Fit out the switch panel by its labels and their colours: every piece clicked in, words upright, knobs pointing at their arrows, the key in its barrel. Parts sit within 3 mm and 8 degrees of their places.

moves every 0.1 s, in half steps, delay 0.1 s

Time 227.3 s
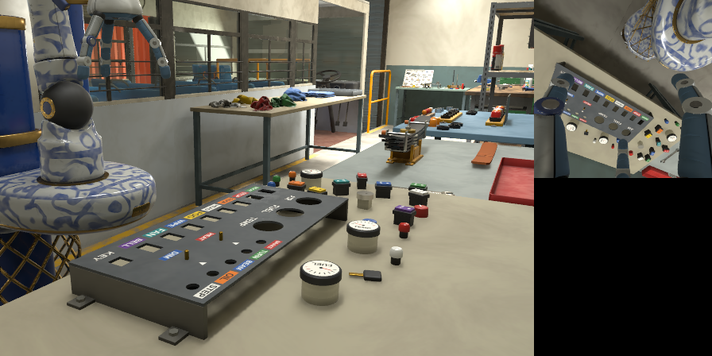C515 R435508465500600500542500591142t500418647i571541647m429541647e377445522

hold
R503494505t500506500i495497500m505497500
R504488514t500512500i490494500m510494500
R512488538500502500500t500511500i490494500m510494500
R523494566500504500500t500509499i491495499m509495499
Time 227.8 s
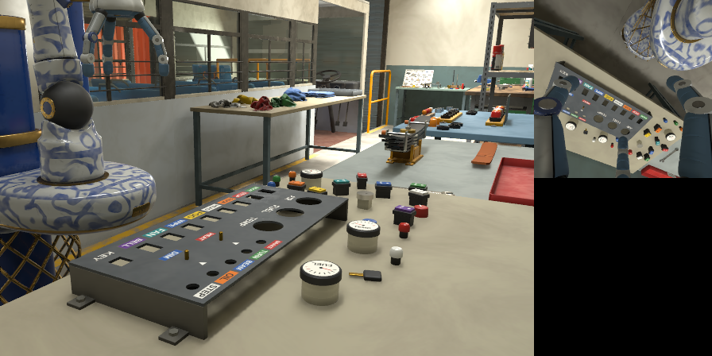C515 R435507467500600500542500591129t500427647i563536647m437536647e376445522

R532496593500508500500t500506500i491495500m509495500
R536498610500514500500t500505500i490495500m510495500
R539500615502520499500t500506500i490494500m510494500
R539500615502524499500t500507500i490494500m510494500
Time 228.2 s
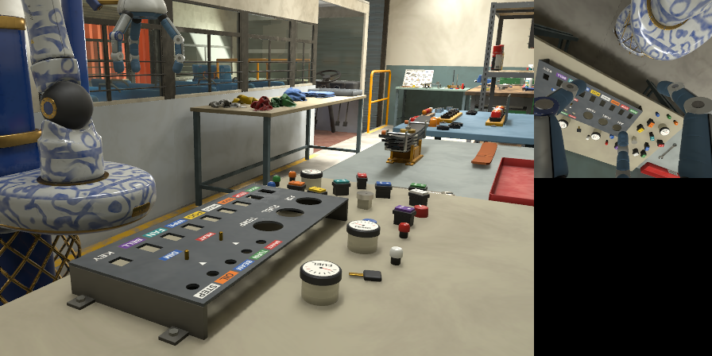C515 R442506488500600499549501587106t500436647i551530647m449530647e371446526

R540500617502526499500t500508500i490494500m510494500
R539500619502526499500t500508500i490494500m510494500
R538504618502528499500t500508500i490494500m510494500
R538510613504528500500t500508500i490494500m510494500
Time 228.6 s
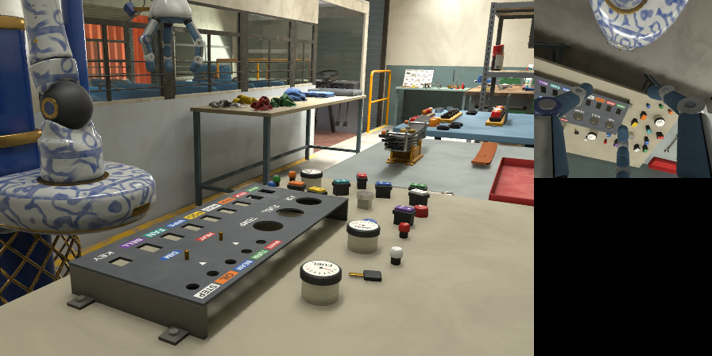C515 R449506509500600499563501578083t500445647i541524647m459524647e370446528

R538532606504528500500t500508500i489494500m511494500
R534560596502528499500t500511500i489494500m511494500
R527584577502528499500t500512500i489494500m511494500
R521602560503528498500t500512500i495497500m505497500
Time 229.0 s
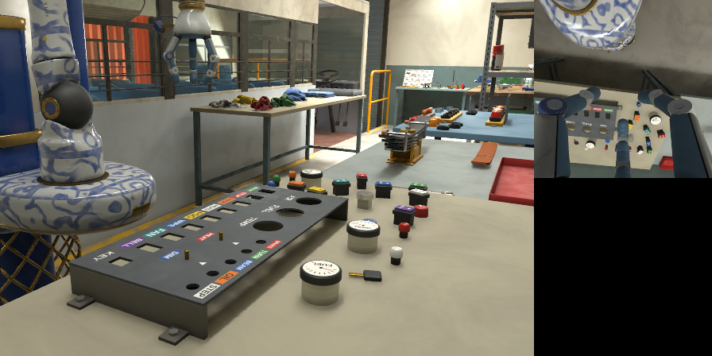C515 R457516534499600499579501561053t500458647i527516647m473516647e376445527

R517614542503528498500t500512500i495497500m505497500
R512618530502528499500t500513500
R509622522502526499500t500505498i491495496m509495496
R507624515501524497500t500517493i477486487m523486487
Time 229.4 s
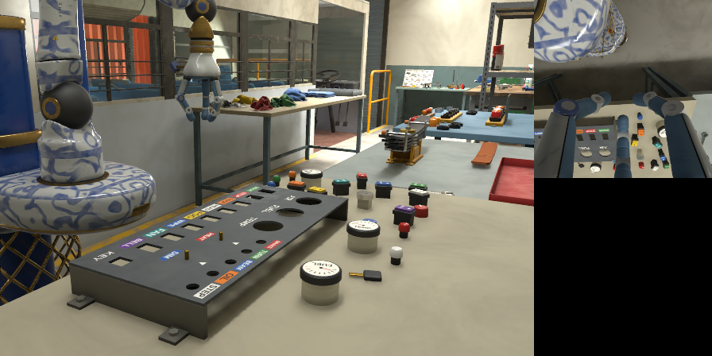C515 R460540543499600499590501543033t500474647i521512647m479512647e386445525

R505614508501518497500t500502499i498499499m502499499
R502600503502514499500t500509498i493496497m507496497
R501578502502508499500t500495504i513508506m487508506
R500556500
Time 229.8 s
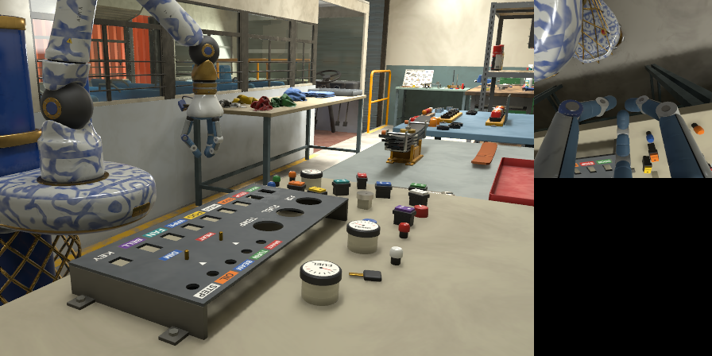C515 R461563545499600500595501532010t500482644i510506642m490506642e403446521

R500534500
R500514500
Rt500499500
hold
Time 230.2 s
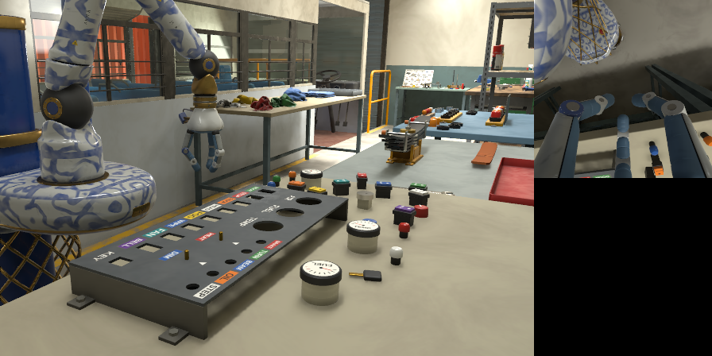C515 R461569545500600500595500531030t500477647i520512646m480512646e409448520

R502500499500502500500
hold
B501501500
B506505499
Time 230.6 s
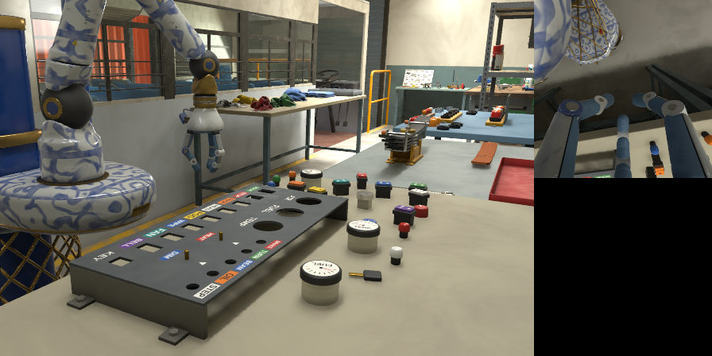C515 R461569545500600500595500530031t500477647i520512646m480512646e409448520

R500498500 B515513496
B525521494
B533528492
B538533491
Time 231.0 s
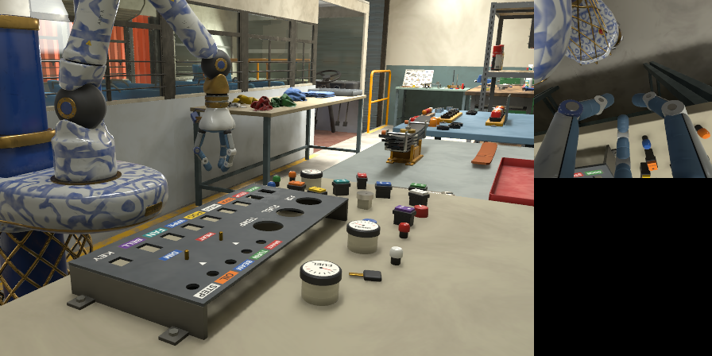C515 R471569546500600500596500529031t500477647i520512646m480512646e416448522

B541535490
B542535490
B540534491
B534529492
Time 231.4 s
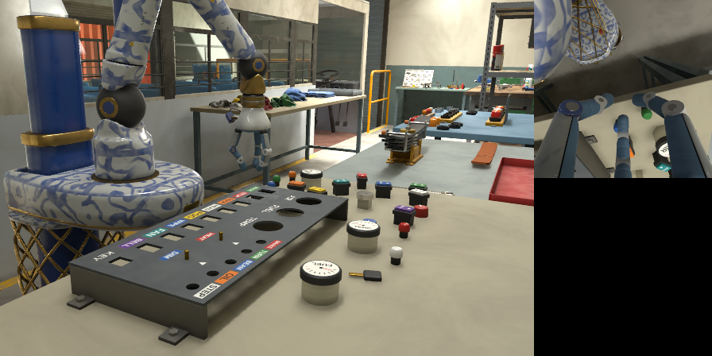C515 R491569549500600500596500527031t500477647i520512646m480512646e438448526

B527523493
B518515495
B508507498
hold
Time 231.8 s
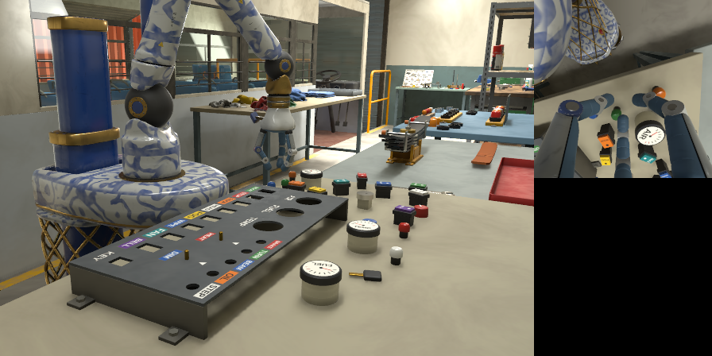C515 R507569551499600500597500525031t500477647i520512646m480512646e453448529

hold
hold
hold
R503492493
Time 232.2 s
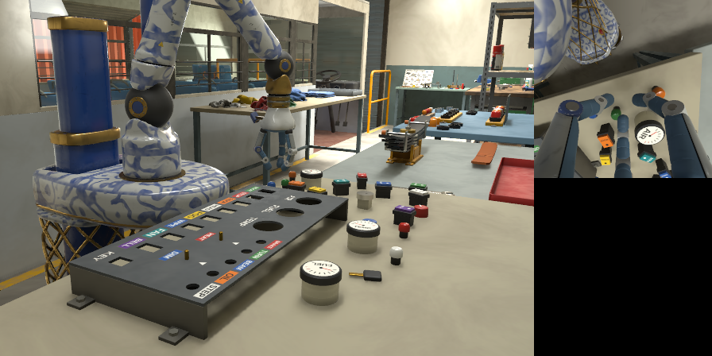C515 R507569551500600500597500525031t500477647i520512646m480512646e454448529

R507486483500502500500
R513490464500512500500
R518502450500520500500
R517514458500518500500
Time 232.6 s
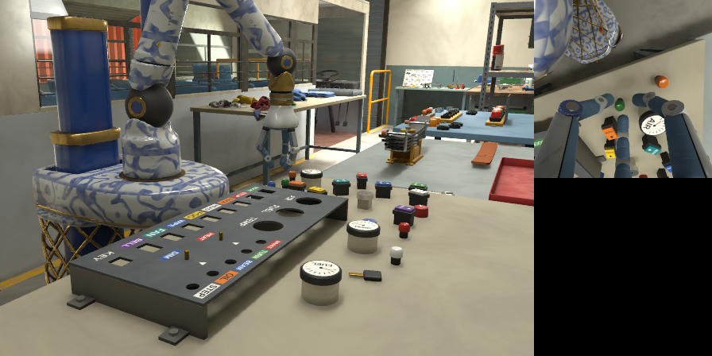C515 R508567547500600500598500521031t500477647i520512646m480512646e453448529

R511522475500512500500
R505516489
hold
hold
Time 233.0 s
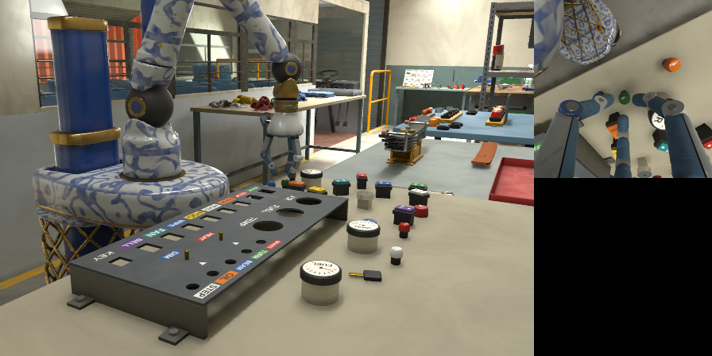C515 R511571540500600501599500512031t500477647i520512646m480512646e456449526

hold
hold
R501508502
R502518503
R501524502
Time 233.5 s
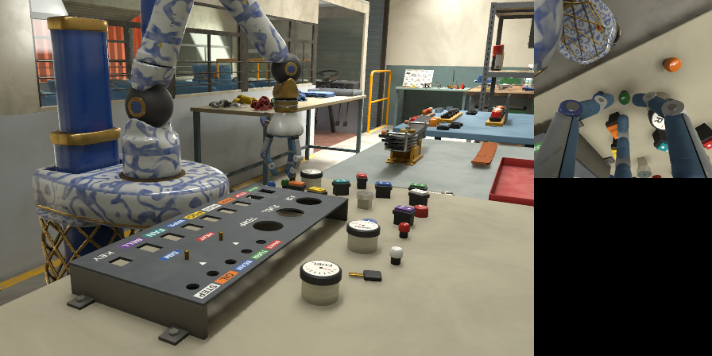C515 R511571541500600500599500512031t500477647i520512646m480512646e457449526

R500526500t500503500i498499500m502499500
R500520500t500505500i496498500m504498500
R500514500t500505500
R500508500t500505500i496498500m504498500
